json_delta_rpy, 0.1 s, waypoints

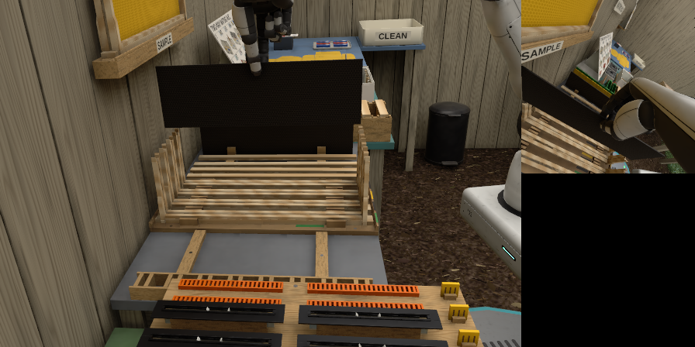R 644 -149 327, -4 -8 -100, -21 -97 9, 0, tips 22 57 176, 34 76 178, 9 77 178, -14 60 80, -31 60 72. Base. Camera 703 847 537, -5 -91 -42, -100 8 -5

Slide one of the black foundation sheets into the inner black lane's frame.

{"arm": {"position": {"x": 5.7, "y": 31.2, "z": -3.8}, "rotation": {"roll": 0.3, "pitch": -1.4, "yaw": 1.0}, "thumb": {"thumb_x": 2.0, "thumb_y": 18.1, "thumb_z": -6.3}, "index": {"index_x": -2.3, "index_y": -9.5, "index_z": -3.6}, "middle": {"middle_x": -0.7, "middle_y": -8.6, "middle_z": -4.0}, "ring": {"ring_x": -0.2, "ring_y": 0.3, "ring_z": -0.2}, "little": {"little_x": 0.5, "little_y": 0.0, "little_z": -0.2}}, "base": {"forward": 0.3, "left": 0.1, "turn_left": 0.0}}
